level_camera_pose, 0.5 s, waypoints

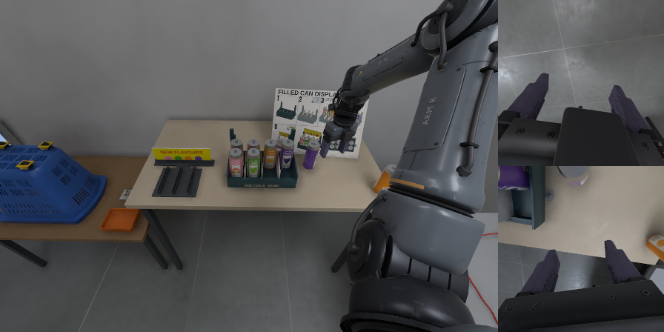R 305 526 604, -1 100 0, 95 1 32, 68. L -451 777 -82, 0 100 0, 34 0 94, 94. Base. Head -70 45. Camera 1523, 0 71 71, 100 0 0
R576631401499600500595501532068 L387694229500600500534500594094 B500500500 E500500

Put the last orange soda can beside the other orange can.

R624633396500600500599500514068
